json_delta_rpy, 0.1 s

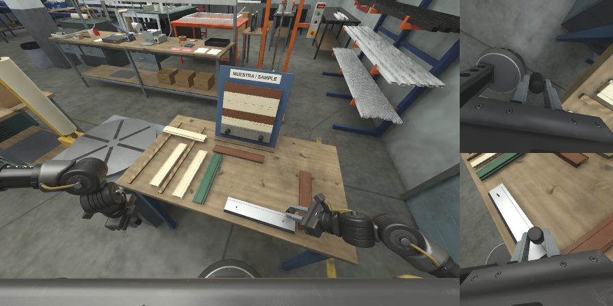R 352 -245 72, 48 52 -70, 74 -67 1, 28. L 326 369 55, 1 0 -100, 100 2 1, 28. Base. Head 0 49. Camera 127 0 680, 66 0 -75, 0 -100 0

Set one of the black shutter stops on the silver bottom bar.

{"right": {"position": {"x": -10.3, "y": -4.7, "z": -3.5}, "rotation": {"roll": 0.2, "pitch": -0.1, "yaw": 4.7}, "grip": 0.00}, "left": {"position": {"x": 4.9, "y": -24.2, "z": -0.1}, "rotation": {"roll": 0.0, "pitch": 0.2, "yaw": 3.4}, "grip": 0.00}}
